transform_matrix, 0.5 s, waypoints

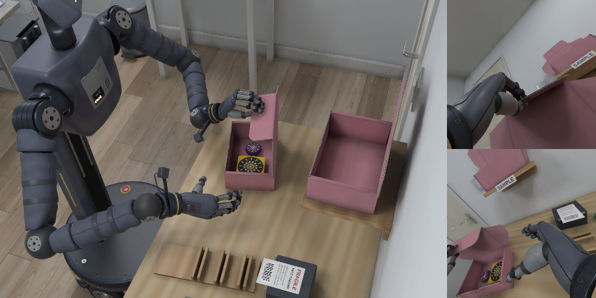R 568 -177 179, 18 90 -41, 98 -20 0, 96, tips 15 -11 123, 21 103 125, 4 104 125, -12 105 122, -28 101 104. L 597 103 220, 100 4 -8, -8 1 -100, 0, tips 15 -41 124, 21 -54 125, 5 -55 125, -13 -54 121, -26 -52 109. Base. Camera 931 -977 1313, -26 61 -74, 94 33 -6
right matrix: 0.080 0.980 0.185 0.568 0.397 -0.201 0.895 -0.177 0.914 0.002 -0.405 0.179; gripper: 0.096; thumb: 0.015 -0.011 0.123; index: 0.021 0.103 0.125; middle: 0.004 0.104 0.125; ring: -0.012 0.105 0.122; little: -0.028 0.101 0.104
left matrix: 0.042 -0.079 0.996 0.597 -0.999 0.007 0.043 0.103 -0.011 -0.997 -0.078 0.220; gripper: 0.000; thumb: 0.015 -0.041 0.124; index: 0.021 -0.054 0.125; middle: 0.005 -0.055 0.125; ring: -0.013 -0.054 0.121; little: -0.026 -0.052 0.109
base: 0.000 0.000 0.000

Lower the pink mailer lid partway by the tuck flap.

right matrix: 0.080 0.980 0.184 0.569 0.398 -0.201 0.895 -0.176 0.914 0.001 -0.406 0.179; gripper: 0.055; thumb: 0.015 0.012 0.125; index: 0.021 0.077 0.126; middle: 0.004 0.080 0.125; ring: -0.012 0.080 0.122; little: -0.027 0.077 0.109
left matrix: 0.040 -0.456 0.889 0.600 -0.999 -0.021 0.035 0.105 0.003 -0.890 -0.456 0.251; gripper: 0.015; thumb: 0.015 -0.031 0.124; index: 0.021 -0.064 0.125; middle: 0.005 -0.065 0.125; ring: -0.013 -0.065 0.121; little: -0.026 -0.065 0.109
